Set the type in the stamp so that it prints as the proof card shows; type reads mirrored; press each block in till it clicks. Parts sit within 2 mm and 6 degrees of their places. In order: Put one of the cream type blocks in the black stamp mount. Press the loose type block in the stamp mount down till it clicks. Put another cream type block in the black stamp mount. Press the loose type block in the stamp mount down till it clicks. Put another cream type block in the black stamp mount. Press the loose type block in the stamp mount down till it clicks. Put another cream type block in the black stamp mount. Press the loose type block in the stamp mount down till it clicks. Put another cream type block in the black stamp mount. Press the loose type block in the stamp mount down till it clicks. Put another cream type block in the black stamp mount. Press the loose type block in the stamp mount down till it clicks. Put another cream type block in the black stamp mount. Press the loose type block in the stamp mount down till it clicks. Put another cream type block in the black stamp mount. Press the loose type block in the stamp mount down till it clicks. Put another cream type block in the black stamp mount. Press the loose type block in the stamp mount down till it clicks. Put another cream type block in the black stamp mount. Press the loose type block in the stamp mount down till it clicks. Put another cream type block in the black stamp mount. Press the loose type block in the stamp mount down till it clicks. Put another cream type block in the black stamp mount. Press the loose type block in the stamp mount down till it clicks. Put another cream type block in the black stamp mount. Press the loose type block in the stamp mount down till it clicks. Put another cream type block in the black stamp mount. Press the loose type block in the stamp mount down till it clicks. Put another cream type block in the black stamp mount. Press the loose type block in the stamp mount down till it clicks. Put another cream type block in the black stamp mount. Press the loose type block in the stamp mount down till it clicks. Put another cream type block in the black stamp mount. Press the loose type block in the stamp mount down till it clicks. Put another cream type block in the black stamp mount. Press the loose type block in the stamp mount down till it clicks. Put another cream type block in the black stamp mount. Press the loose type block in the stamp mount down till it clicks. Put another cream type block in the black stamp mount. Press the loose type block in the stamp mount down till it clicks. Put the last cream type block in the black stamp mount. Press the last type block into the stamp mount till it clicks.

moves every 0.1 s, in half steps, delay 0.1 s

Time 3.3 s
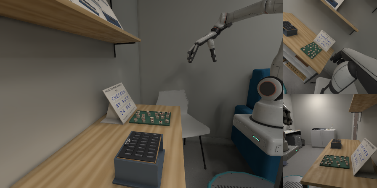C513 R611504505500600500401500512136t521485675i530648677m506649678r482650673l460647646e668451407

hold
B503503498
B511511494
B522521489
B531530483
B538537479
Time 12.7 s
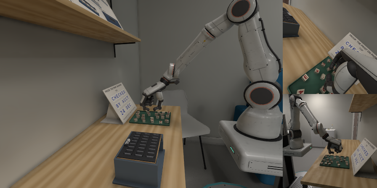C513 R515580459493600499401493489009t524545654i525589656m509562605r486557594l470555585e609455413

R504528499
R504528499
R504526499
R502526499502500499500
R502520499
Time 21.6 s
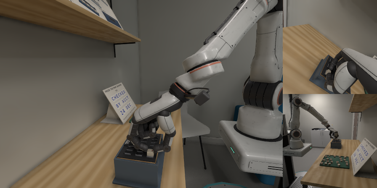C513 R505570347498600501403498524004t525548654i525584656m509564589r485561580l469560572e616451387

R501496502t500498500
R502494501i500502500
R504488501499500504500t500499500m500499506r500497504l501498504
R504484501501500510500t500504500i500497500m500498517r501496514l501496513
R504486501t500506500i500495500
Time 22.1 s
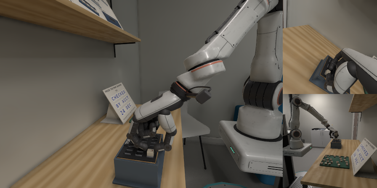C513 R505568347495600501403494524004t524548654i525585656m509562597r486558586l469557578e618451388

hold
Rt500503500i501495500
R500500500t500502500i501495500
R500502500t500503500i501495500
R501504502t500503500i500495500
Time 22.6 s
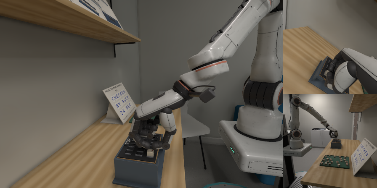C513 R505568347494600501403494524000t524554654i527577657m509562606r486557593l470556585e618451388

R501504502t500504500
R502506501t500504500
R502512501t500501500
R503516503t500501499i501496498m500500498r500500499l501500498
R503520503t501502498i501496498m500500496r499501497l501500496
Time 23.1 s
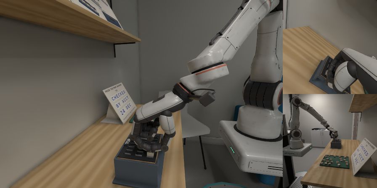C513 R505569347493600501403493524000t524556654i527574656m509562605r486557593l470556585e617451387

R503524503t501506497i501493497m500499495r500500496
R503522503t501507497i501493497m500500495r500500496l501501496
Rt501507498m500500495r500500496l501501496
Rm500500496r500500496
Rm500500496r500501496l500501497
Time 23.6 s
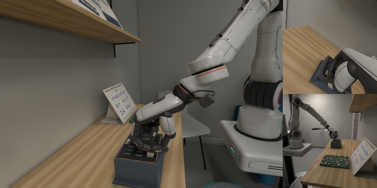C513 R505570347493600500403493524000t524557652i527573655m509562597r486557587l470557578e617451387

R503518503m500500496r500501496l500501497
R503508503m500500496r499501496l500501497
R503498503m500500496r499501496l500501497
R502490508m500501497
R502486514502502499500m500502498r500502498l500501498
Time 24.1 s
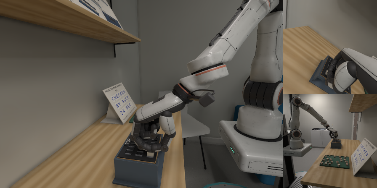C513 R505569347494600501403494524000t524557654i527573656m510562591r486558581l469559573e618451387

R498482532500504500500m500502498
R496480553500508500500
R493482583500516500500t501502498i501499498m499500503r500500502l501499502
R493486603501528502500t500494501i499508500m499497509r500499505l501498504
R492492618500542500500t500489501i498514501m500498510r500498511l501497510
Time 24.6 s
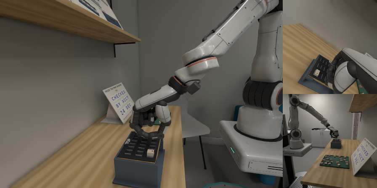C513 R504565365494600502407494536000t525556653i527576655m509562593r486559582l469558574e622451391

R493496620502550499500t500489501i498513501r500498507l500498506
R491500620504554499500m500500503
R491504620504556499500m500500503r500500503l500500503
R491506620504558501500m500500503
R491508620504556501500m500500503r500500503
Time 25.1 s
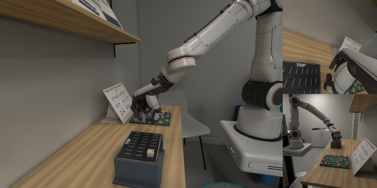C513 R502565397496600503436495577009t524545654i525589656m509561602r486557592l469556583e617451391

R489510621504556499500m499500503r500500502l501500501
R491512620504556499500m499500503
R491516619504556499500
R489518621504556501500m500501501
R489520619504556501500
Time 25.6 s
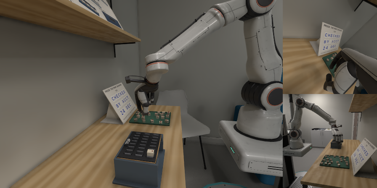C513 R500569430499600505483495598009t525545654i525589657m508561605r486557594l470556584e600455394

R491524619504556499500
R490530617504556499500
R491534612504554499500
R491538598504550499500
R493540574504542501500
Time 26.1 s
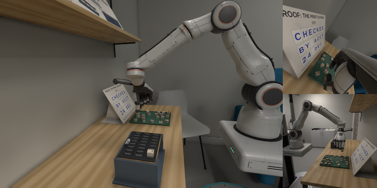C513 R497577459502600505533495594010t525545654i525589657m509562605r486557594l470556584e578466404

R497538549504532501500
R499530527502520501500
R501520512502510499500
R501508502
R500504500
